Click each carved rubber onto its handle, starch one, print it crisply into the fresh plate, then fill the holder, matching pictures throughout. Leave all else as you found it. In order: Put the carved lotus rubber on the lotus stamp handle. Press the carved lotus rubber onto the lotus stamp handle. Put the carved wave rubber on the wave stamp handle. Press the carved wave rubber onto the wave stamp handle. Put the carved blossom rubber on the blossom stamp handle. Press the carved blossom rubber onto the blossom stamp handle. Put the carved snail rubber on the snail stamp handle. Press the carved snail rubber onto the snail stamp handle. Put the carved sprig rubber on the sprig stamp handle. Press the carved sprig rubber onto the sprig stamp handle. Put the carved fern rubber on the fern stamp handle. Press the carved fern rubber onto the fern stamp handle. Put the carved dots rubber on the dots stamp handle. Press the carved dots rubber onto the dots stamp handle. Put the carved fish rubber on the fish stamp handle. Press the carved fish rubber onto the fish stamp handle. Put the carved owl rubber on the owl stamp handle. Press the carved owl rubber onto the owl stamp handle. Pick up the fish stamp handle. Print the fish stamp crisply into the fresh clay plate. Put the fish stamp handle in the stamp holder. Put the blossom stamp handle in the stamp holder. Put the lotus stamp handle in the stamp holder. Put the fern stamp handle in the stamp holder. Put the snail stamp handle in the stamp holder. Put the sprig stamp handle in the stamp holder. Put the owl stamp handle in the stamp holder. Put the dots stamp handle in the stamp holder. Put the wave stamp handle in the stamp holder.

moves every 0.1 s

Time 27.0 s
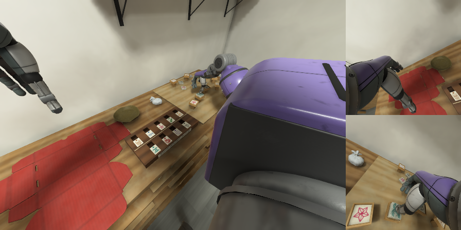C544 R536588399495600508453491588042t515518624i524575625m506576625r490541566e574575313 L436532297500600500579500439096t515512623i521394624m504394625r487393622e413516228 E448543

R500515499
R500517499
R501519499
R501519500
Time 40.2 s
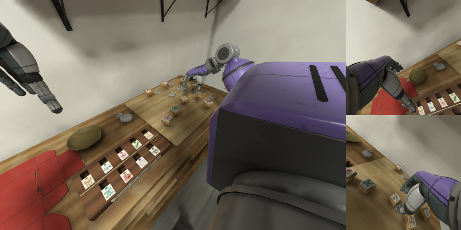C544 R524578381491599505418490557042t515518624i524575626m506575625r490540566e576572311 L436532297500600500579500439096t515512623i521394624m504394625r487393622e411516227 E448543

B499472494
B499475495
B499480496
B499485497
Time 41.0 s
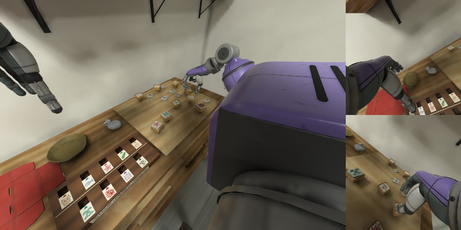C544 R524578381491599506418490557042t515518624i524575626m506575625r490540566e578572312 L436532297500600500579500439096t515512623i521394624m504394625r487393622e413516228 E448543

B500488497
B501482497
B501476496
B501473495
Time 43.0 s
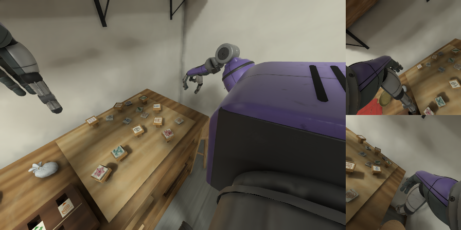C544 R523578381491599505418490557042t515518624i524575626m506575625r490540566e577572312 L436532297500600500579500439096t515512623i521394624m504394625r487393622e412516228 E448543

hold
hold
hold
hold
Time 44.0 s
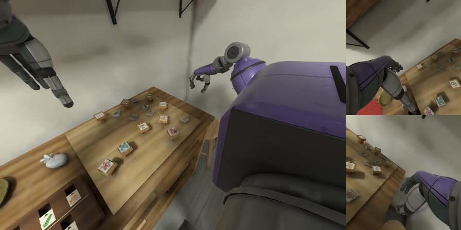C545 R537577379492599506424490564042t515518624i524575626m506575625r490540566e585571305 L442532303500600500574500432096t515512623i521394624m504394625r487393622e413516237 E453544

E613521
E612521
E590517
hold
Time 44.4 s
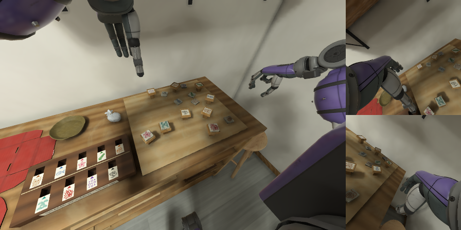C550 R599576349495599509459490591042t515518624i524575626m506575625r490540566e610570262 L480530321500600500537500407096t515512623i521394624m504394625r487393622e425514274 E478549

hold
hold
hold
hold
hold
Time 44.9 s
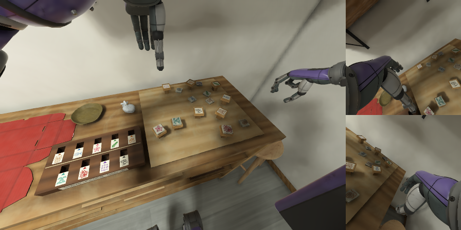C551 R609575340496599510467490594042t515518624i524575626m506575625r490540566e613569252 L489530323500600500529500404096t515512623i521394624m504394625r487393622e430514281 E484550

hold
R495494497500501500500t500498500i500502500m500502501
R488490494499502500500
R475501488498504499500m500502500
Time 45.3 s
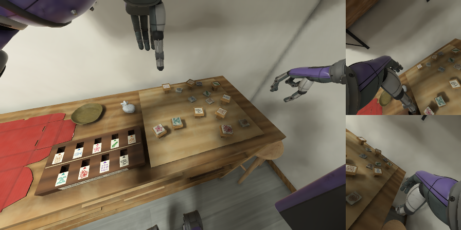C551 R606573338497600509469490595045t515517624i524577626m506577626r490540566e613569252 L489530323500600500529500404096t515512623i521394624m504394625r487393622e430514281 E484550

R464517483496506499500
R456527479495507499500
R455528479496508499500
R457527479496507499500
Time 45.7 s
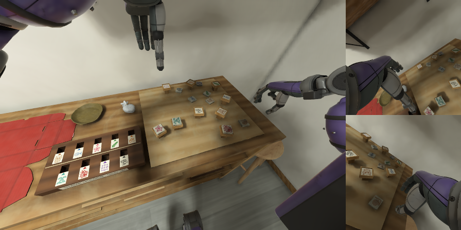C551 R591582330499600504478496597046t515517624i524577626m506577625r490540566e609576245 L489530323500600500529500404096t515512623i521394624m504394625r487393622e430514281 E484550

R462525481496506500500
R473523487497504500500
R483521492498503500500
R492513496
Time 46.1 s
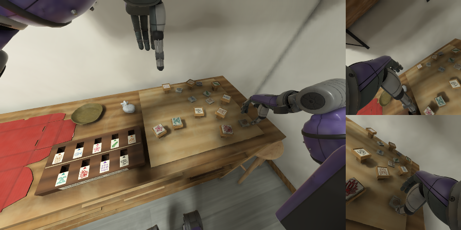C551 R578593324500600500485500599046t515517624i524577626m506577625r490540566e605581240 L489530323500600500529500404096t515512623i521394624m504394625r487393622e430514281 E484550

hold
hold
hold
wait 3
R500506500
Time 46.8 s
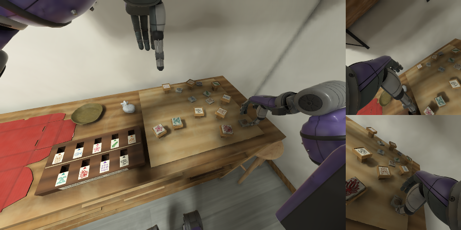C551 R578593324500600500485500599046t515517624i524577626m506577625r490540566e605582240 L489530323500600500528500404096t515512623i521394624m504394625r487393622e430514281 E484550

R500511500
R500515499500501500500
R500515499
R500512500
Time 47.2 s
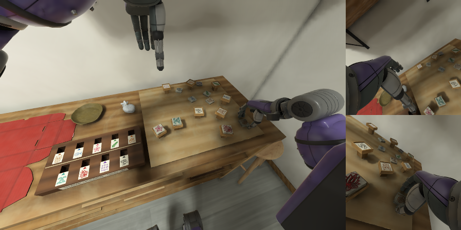C551 R578598324500600500486500599046t515517624i524577626m506577625r490540566e603584237 L489530323500600500529500404096t515512623i521394624m504394625r487393622e430514281 E484550

R500509500
hold
hold
hold
Rt500506500i500494500m500495500
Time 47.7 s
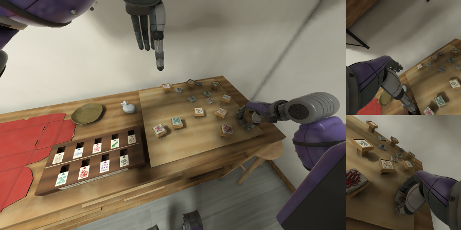C551 R578601324500600500486500599045t515517624i524577626m506577625r490540566e602584236 L489530323500600500529500404096t515512623i521394624m504394625r487393622e430514281 E484550

hold
Ri500493500m500495500
Rt500504500i500493500m500495500
Rt500504500i500493500m500495500
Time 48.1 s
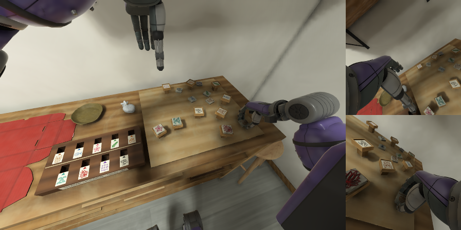C551 R578601324500600500486500599032t515522625i524568626m506570625r490540566e602584236 L489530323500600500528500404096t515512623i521394624m504394625r487393622e430514281 E484550

Rt500499500i500498499m500495500
Rt500501500i500496499m500499500
Rt501510498i499494498m500498499r500500499
Rt502519496i499491498m500495498r500500497
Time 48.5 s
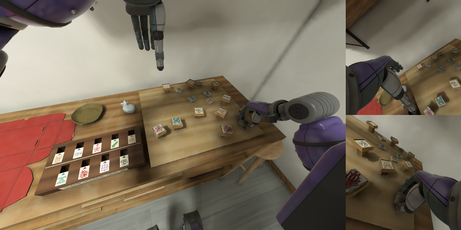C551 R578601324500600500486500599030t515522625i524567626m507568625r490540565e602584236 L489530323500600500528500404096t515512623i521394624m504394625r487393622e430514281 E484550

Rt502523494i498489497m499492497
R500498500i498488497r500500497
R500489501500499500500i498487497m499491497r500500497
R498478503
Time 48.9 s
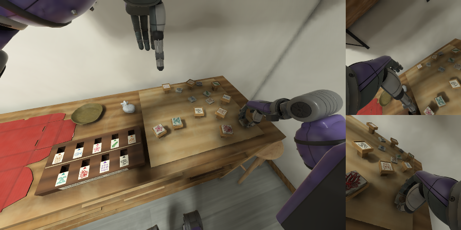C551 R578598324500600500485500599029t515524624i524567626m506568625r490540561e603584237 L489530323500600500528500404096t515512623i521394624m504394625r487393622e430514281 E484550

R489470513500496500500m500491497r500500497e508490530
R480469524500493500500
R471477535500490500500r500501497
R465486542500487500500
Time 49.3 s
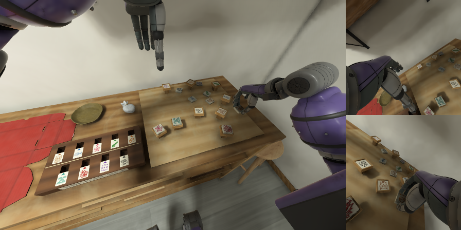C551 R569587335500600500474500597029t515524624i524567626m506568625r490541558e606577253 L489530323500600500529500404096t515512623i521394624m504394625r487393622e430514281 E484550

R462493544500486500500e492484552
R461495546501486501500r500501498e482489552
R460495546501486501500e474493550
R460495546501486501500e468494549
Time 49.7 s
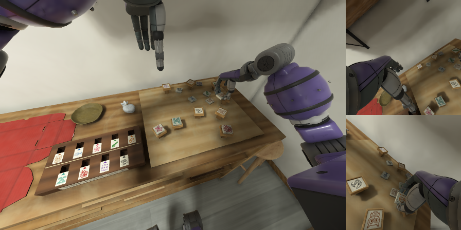C551 R555585351500600499458501591029t515524624i524567626m506568625r490542556e600572274 L489530323500600500529500404096t515512623i521394624m504394625r487393622e430514281 E484550

R460495546501486500500e462494547
R460496546501486500500
R459495546501486501500
R460495545501486501500
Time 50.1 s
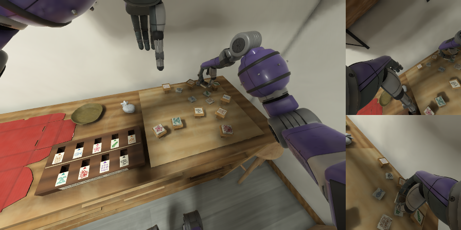C551 R539583370500600499441501581029t515524624i524567626m506568625r490542556e584567293 L489530323500600500529500404096t515512623i521394624m504394625r487393622e430514281 E484550

R462495543501486501500
R467497537501488500500
R474503528501491500500
R482509518501494500500
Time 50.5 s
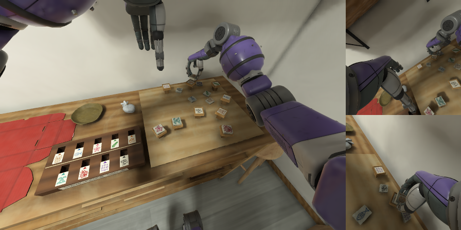C551 R526582386500600499428501569029t515524624i524567626m506568625r490542556e568558305 L489530323500600500529500404096t515512623i521394624m504394625r487393622e430514281 E484550

R490509509
hold
hold
hold
hold
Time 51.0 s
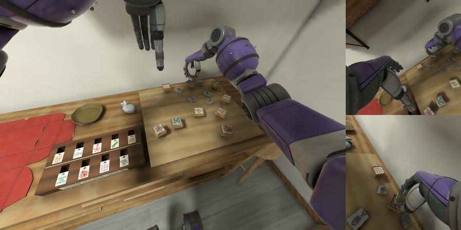C551 R524584387500600500427500568029t515524624i524567626m506568625r490542556e564557306 L489530323500600500528500404096t515512623i521394624m504394625r487393622e430514281 E484550

hold
hold
R500503500
R501506500500501500500
R501510500500502500500
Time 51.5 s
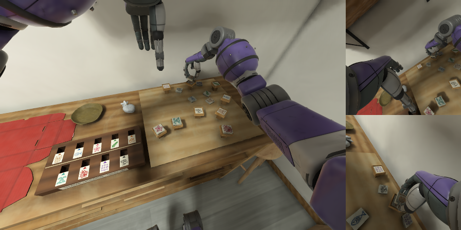C551 R524585387500600500428500569029t515524624i524567626m506568625r490542556e564558306 L489530323500600500529500404096t515512623i521394624m504394625r487393622e430514281 E484550

R501511500
R500510500
R500508500
R500506500
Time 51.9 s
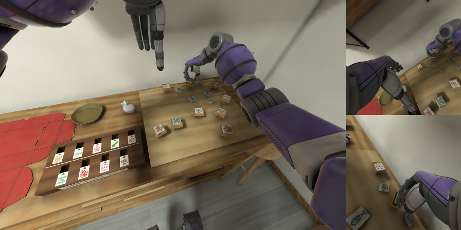C551 R524589387500600500428500570029t515524624i524567626m506568625r490542556e565560305 L489530323500600500529500404096t515512623i521394624m504394625r487393622e430514281 E484550

R500504500
R500502500
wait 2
Rt501511498i499494499m500496499
Rt500501500i500499500m500499500
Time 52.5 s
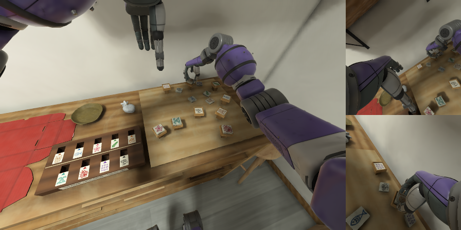C551 R524589388500600500428500569029t515524624i524567626m506568625r490542556e565560305 L489530323500600500529500404096t515512623i521394624m504394625r487393622e430514281 E484550

Rt500499500i500501500m500501500
Rt500499500i500502500m500502500
Rt500499500i500502500m500503500
Rt500498500i500503500m500503500
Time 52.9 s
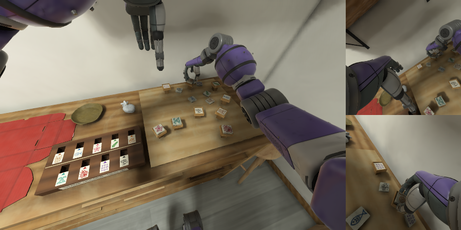C551 R524590388500600500428500569033t514521625i524569626m506570625r490542556e565560305 L489530323500600500529500404096t515512623i521394624m504394625r487393622e430514281 E484550

Rt500494499i500508499m500507500r500499504
Rt501496500i500507499m500508501r500498506
Rt501499500i500504500m500507501r500498507
Rm500501500r500499506
